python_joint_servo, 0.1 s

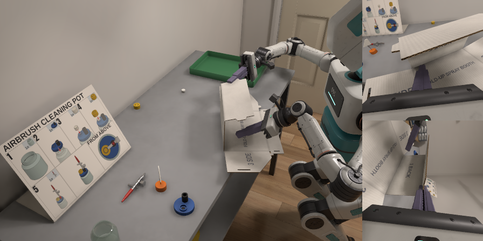R joints 82 62 -72 116 -92 19 -77, 559 -81 161, 61 78 -13, 22 0 98, 2. L joints 87 57 -72 132 -127 75 61, 528 160 63, 78 -21 -59, -26 -97 0, 0. Torso joints 125. Base. Camera 645 1230 919, 9 -80 -59, -100 -8 -4
right.servo_j([1.430, 1.085, -1.250, 2.022, -1.598, 0.337, -1.344])
right.gripper.move(0.002)
left.servo_j([1.516, 0.997, -1.250, 2.299, -2.224, 1.308, 1.069])
left.gripper.move(0.000)
torso.move(0.125)
base.move(0.000, 0.000, 0.000)

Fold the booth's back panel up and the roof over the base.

right.servo_j([1.332, 1.101, -1.258, 2.054, -1.799, 0.180, -1.343])
right.gripper.move(0.000)
left.servo_j([1.504, 1.212, -1.187, 2.277, -2.047, 1.175, 0.845])
